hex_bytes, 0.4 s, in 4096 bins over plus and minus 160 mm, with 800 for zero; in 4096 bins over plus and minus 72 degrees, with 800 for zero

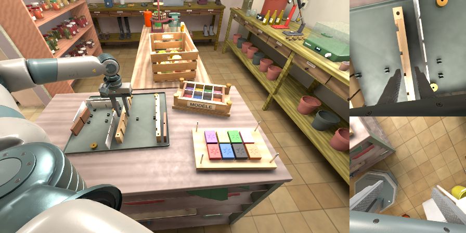R 526 394 17, 0 100 0, 83 0 -56, 128. L -257 535 560, 0 100 -1, -100 0 -6, 35. Base. Head 34 45. Camera 1425, 0 71 71, 100 0 0

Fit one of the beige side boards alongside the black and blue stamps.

8008008008008008000008017FB83C800800800B94800800800800800
